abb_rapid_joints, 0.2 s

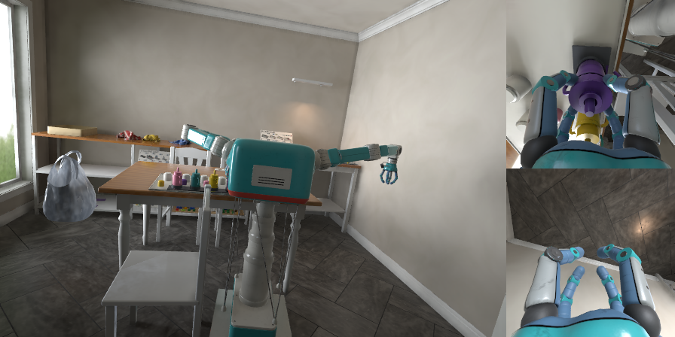R joints 67 98 -77 35 110 -93 -28, 305 -803 192, -1 1 -100, 95 -32 -1, 31, tips 0 -22 123, 22 0 123, 0 22 123, -22 0 123. L joints 84 68 -76 140 -89 82 -35, 310 211 112, 1 0 -100, -56 -83 0, 52, tips 0 32 122, 32 0 122, 0 -34 122, -33 0 122. Torso joints 356. Base. Camera -1401 133 509, 98 -3 -19, -1 -99 12
T_ROB_R: MoveAbsJ [67.5,98.1,-76.7,35.2,109.6,-92.8,-28.0], vmax, fine, tool0;
T_ROB_R: g_MoveTo 31.1;
T_ROB_R: Set_thumb [0.0,-22.3,122.9];
T_ROB_R: Set_index [21.8,0.0,122.9];
T_ROB_R: Set_middle [0.0,22.2,123.2];
T_ROB_R: Set_ring [-22.2,0.0,122.9];
T_ROB_L: MoveAbsJ [84.0,68.2,-76.0,139.5,-88.8,81.6,-35.1], vmax, fine, tool0;
T_ROB_L: g_MoveTo 51.7;
T_ROB_L: Set_thumb [0.0,31.6,122.4];
T_ROB_L: Set_index [31.8,0.0,122.4];
T_ROB_L: Set_middle [0.0,-33.6,122.3];
T_ROB_L: Set_ring [-33.5,0.0,122.2];
Set_torso [355.6];
Set_base [0.0,0.0,0.0];

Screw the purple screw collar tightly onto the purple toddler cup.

T_ROB_R: MoveAbsJ [67.7,98.1,-76.6,35.1,109.4,-93.0,-27.9], vmax, fine, tool0;
T_ROB_R: Set_middle [0.0,21.5,123.1];
T_ROB_R: Set_ring [-21.5,0.0,122.8];
T_ROB_L: MoveAbsJ [82.5,67.9,-75.9,139.3,-90.1,81.5,-61.3], vmax, fine, tool0;
T_ROB_L: g_MoveTo 37.0;
T_ROB_L: Set_thumb [0.0,-0.3,105.3];
T_ROB_L: Set_index [-11.4,0.0,95.0];
T_ROB_L: Set_middle [0.0,10.4,95.0];
T_ROB_L: Set_ring [10.4,0.0,95.1];
Set_base [0.1,0.0,0.0];
